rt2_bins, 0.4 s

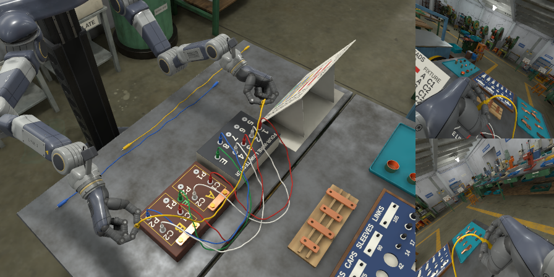R 817 -365 324, 76 48 -44, 53 -85 0, 0, tips 18 36 105, 19 57 107, 6 45 63, -10 43 56, -22 42 51. L 798 136 325, 66 -61 -45, -68 -73 0, 0, tips 17 -36 105, 18 -57 108, 7 -45 62, -10 -43 56, -22 -42 51. Base. Camera 1149 -499 1058, -42 46 -78, 74 67 -1

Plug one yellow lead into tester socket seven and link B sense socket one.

0 144 194 83 130 129 127 255 128 126 130 128 129 130 128 128 128 128 128 128 128 128 128 147 129 92 127 129 126 254 128 128 128 128 128 128 128 128 128 128 128 128 128 128 128 128 128 128
